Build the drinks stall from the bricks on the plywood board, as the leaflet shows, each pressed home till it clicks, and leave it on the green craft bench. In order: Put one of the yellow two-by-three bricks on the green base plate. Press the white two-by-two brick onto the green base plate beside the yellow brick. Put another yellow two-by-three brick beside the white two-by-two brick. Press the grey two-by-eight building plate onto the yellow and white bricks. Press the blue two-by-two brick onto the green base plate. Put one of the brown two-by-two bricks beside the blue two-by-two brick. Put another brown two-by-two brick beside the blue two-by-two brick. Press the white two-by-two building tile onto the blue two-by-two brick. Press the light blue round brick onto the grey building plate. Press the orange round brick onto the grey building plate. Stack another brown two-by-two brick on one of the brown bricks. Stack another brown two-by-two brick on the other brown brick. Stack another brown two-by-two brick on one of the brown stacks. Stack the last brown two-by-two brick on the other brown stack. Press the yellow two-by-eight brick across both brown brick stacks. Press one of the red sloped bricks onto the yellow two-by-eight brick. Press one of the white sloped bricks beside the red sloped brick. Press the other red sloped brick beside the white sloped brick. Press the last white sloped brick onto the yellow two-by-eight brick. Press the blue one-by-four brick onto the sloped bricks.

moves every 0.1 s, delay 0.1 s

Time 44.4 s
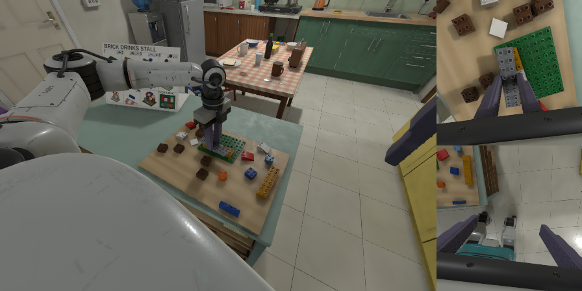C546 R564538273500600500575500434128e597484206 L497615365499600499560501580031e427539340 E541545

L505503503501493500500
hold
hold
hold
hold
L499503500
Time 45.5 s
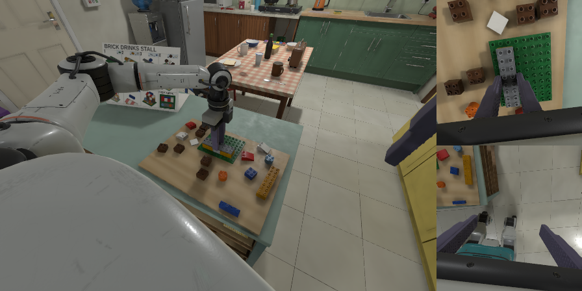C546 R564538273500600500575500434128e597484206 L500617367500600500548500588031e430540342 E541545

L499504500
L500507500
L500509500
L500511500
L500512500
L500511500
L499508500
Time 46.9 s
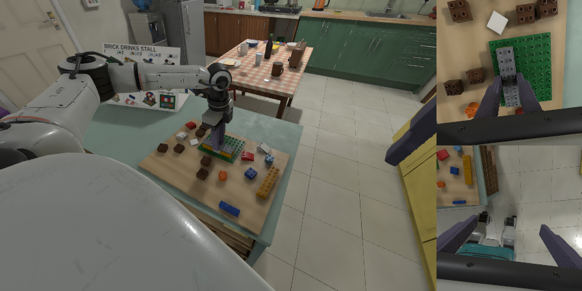C546 R564538273500600500575500434128e597484206 L500617367500600501548500588031e430541342 E541545

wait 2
L500501501
hold
L499502500
L499504500
L500507500
L500509500
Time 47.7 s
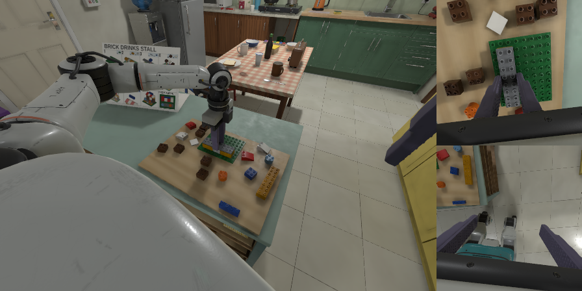C546 R564538273500600500575500434128e597484206 L500617368500600501548500588031e430541342 E541545

L500511500
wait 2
L499508500
L499506500
L500505500
hold
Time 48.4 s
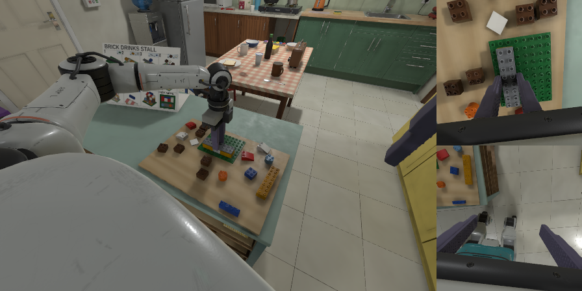C546 R564538273500600500575500434128e597484206 L500617368500600501548499588031e430541342 E541545

hold
L500503500
L500501500
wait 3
L500501501
hold
L499502500
L499504500
L500507500
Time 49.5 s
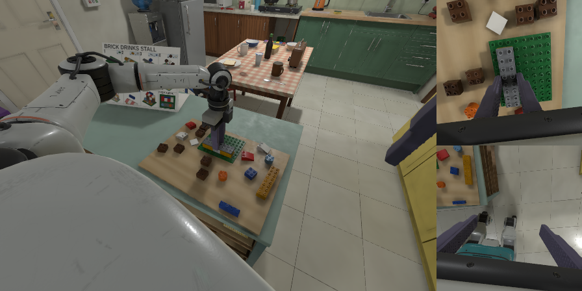C546 R564538273500600500575500434128e597484206 L500617368500600501548500588031e430541342 E541545

L500509500
L500511500
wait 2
L500509500
L500506500
L500505500
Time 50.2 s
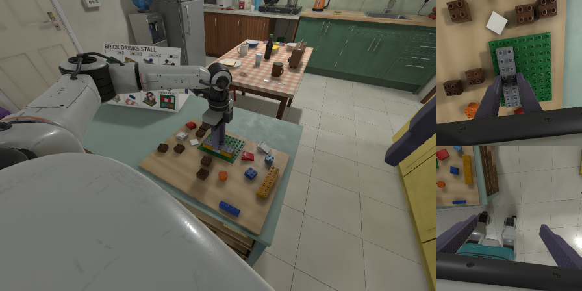C545 R564538273500600500575500434128e597484207 L500617368500600501548499588031e431541342 E541545

hold
hold
L500501501
hold
hold
hold
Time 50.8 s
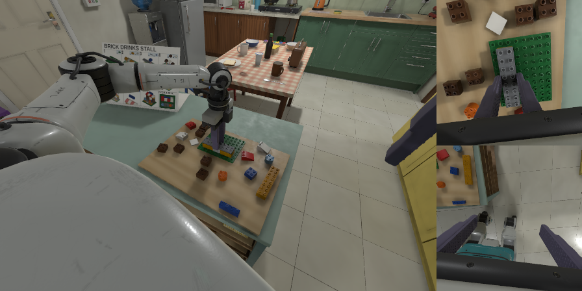C546 R564538273500600500575500434128e597484206 L500617368500600501548500588031e430541342 E541545

L500500500
hold
hold
hold
hold
L500500500500500500510
L500500500500500500508
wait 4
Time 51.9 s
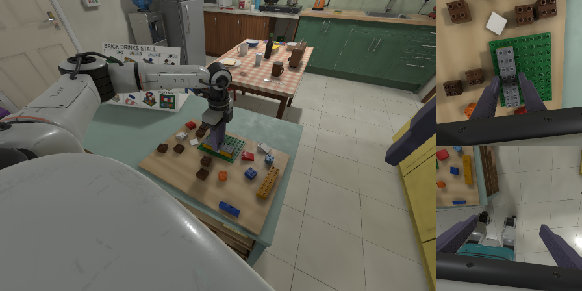C546 R564538273500600500575500434128e597484206 L500617368500600500548500588039e430541342 E541545

L500499500
L500496499
L500493499
L500492499
L500494500
hold
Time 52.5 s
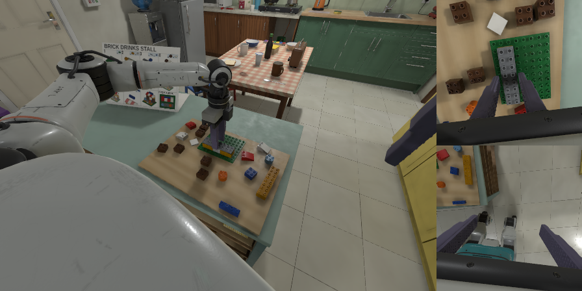C546 R564538273500600500575500434128e597484206 L500615367500600501548500588039e430540341 E541545

hold
L500500500
hold
hold
L500500500499500500461
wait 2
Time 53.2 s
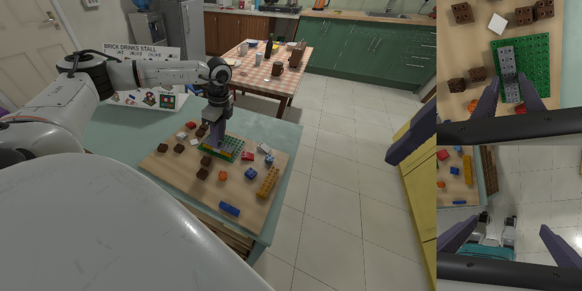C546 R564538273500600500575500434128e597484206 L500614368500600500548500588039e430540342 E541545

hold
hold
hold
hold
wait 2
L500502500
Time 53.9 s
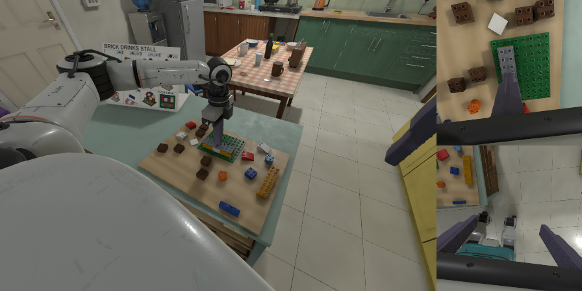C546 R564538273500600500575500434128e597484206 L500614368500600500548500588000e430540342 E541545

hold
hold
hold
L500502500
L500504500
L500507500
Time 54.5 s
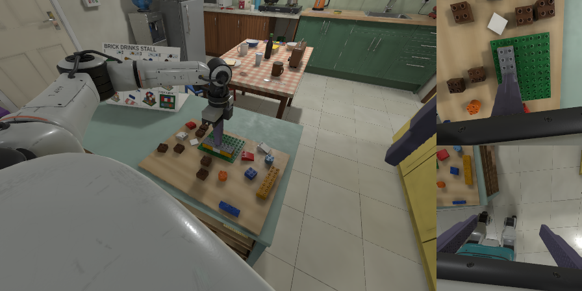C546 R564538273500600500575500434128e597484206 L500615368500600500548500588000e430540342 E541545

L500510500
L499514500
L499518500
L499523500
L499526500
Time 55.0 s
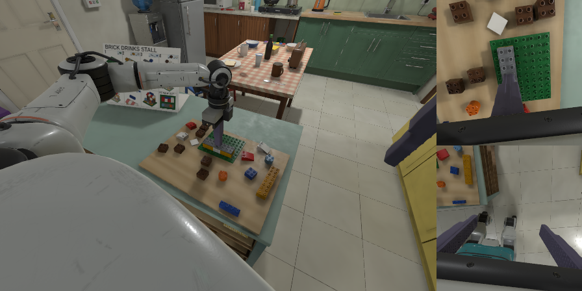C545 R564538273500600501575500434128e597484207 L500616368500600500548499588000e431541342 E541545

L499527500
hold
hold
L499513500
L499503500
L499501500
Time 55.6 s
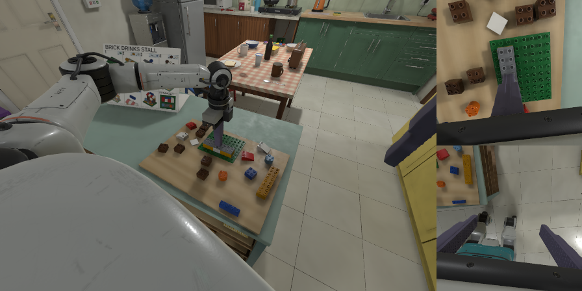C545 R564538273500600500575500434128e597484207 L500616368500600500548500588000e431541343 E541545

hold
L500501500
hold
L500501500500500500540
L500499500500500500540
L500497500500500500540
